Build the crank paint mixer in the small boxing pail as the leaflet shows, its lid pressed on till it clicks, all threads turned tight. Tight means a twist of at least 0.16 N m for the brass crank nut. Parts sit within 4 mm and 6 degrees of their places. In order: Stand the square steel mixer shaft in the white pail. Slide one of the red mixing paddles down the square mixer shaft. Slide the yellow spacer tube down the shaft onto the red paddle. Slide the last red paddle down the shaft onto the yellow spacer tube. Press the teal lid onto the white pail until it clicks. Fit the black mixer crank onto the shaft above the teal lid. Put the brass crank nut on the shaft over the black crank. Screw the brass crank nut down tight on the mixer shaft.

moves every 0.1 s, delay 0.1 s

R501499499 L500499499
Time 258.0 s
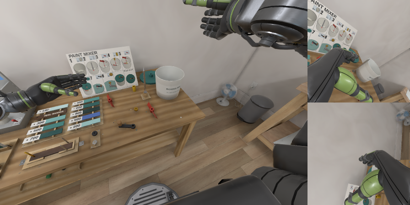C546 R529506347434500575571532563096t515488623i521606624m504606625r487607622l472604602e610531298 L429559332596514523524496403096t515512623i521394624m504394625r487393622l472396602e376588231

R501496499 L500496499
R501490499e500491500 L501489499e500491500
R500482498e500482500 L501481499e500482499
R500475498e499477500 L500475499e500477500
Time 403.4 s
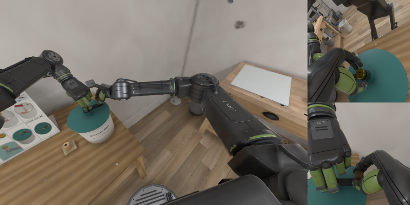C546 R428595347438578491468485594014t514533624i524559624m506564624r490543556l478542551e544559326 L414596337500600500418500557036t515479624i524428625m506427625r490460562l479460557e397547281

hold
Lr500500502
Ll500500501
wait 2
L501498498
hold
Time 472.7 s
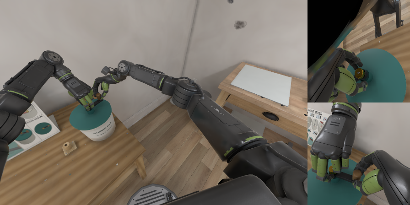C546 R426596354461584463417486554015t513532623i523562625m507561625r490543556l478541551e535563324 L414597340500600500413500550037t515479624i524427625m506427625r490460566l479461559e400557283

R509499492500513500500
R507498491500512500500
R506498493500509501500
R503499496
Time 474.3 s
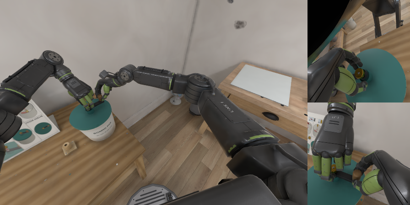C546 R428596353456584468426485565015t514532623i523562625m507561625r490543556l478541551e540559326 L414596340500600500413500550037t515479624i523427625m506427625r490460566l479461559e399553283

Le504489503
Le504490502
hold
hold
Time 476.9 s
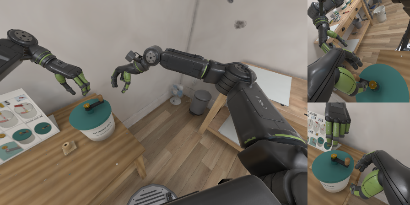C546 R460578351463588470420486558041t515519624i523574625m506575626r490540566l479539560e569550325 L417574339509599488400509500039t515480624i524426625m506426625r490460566l479461559e391541276

R554489495502495497500 L504484497493475497500
R553489495502495498500 L505483497494475497500
R552490495502496498500e534500483 L505482498494475497500
R549491496502496498500e531497482 L504482497494475496500
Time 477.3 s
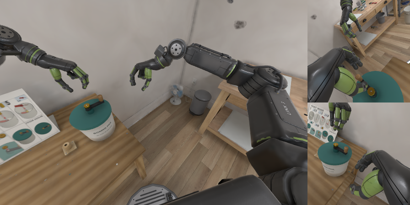C546 R486573350468590471415487552041t515519624i523574625m506575626r490540566l479539560e591550317 L420566339521596484411512457039t515480624i524426625m506426625r490460566l479461559e383539265

R539492497502496498500 L505485496494475496500e488492479
R527494497501497498500 L508488495494475496500e488492477
R514495498 L517491493496476495500e488494477
L524499490497479495500
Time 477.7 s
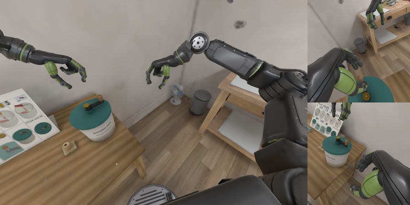C546 R501570349472592472413487547041t515519624i523574625m506575626r490540566l479539560e598549312 L423560338533593486434512426039t515480624i524426625m506426625r490460566l479461559e377536255

L529512488498487497500
L529523489
L523524491500500499500
L515519494
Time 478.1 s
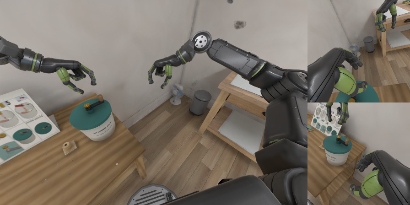C546 R502570349472592472413488547041t515519624i523574625m506575626r490540566l479539560e598549312 L436567334538592489447512416039t515480624i524426625m506426625r490460566l479461559e374538251

L508510496
R500499498
hold
hold
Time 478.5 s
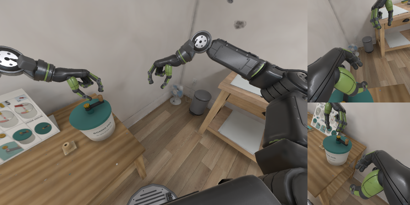C546 R502570349472592472413488547041t515519624i523574625m506575626r490540566l479539560e598549312 L439571332538592489447512416039t515480624i524426625m506426625r490460566l479461559e374539250

hold
hold
R500499500 L500499500
R499500500 L499499500
hold
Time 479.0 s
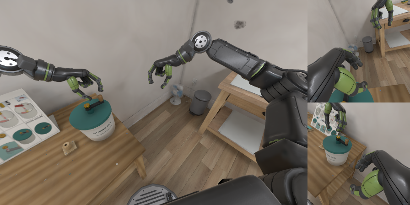C546 R502570349472592472413488547041t515519624i523574625m506575626r490540566l479539560e598549312 L438570333539592489447512416039t515480624i524426625m506426625r490460566l479461559e374539251

hold
hold
hold
hold
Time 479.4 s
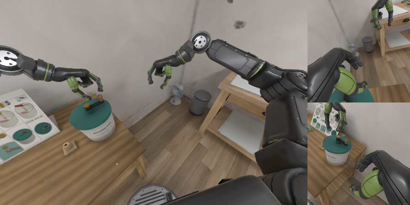C546 R501570349472592472413488547041t515519624i523574625m506575626r490540566l479539560e598549312 L438570333539592489447512416039t515480624i524426625m506426625r490460566l479461559e374539251

hold
hold
hold
hold
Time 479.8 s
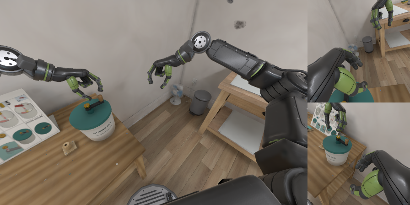C546 R501570349472592472413488547041t515519624i523574625m506575626r490540566l479539560e598549312 L438570333539592489447512416039t515480624i524426625m506426625r490460566l479461559e374539251

done
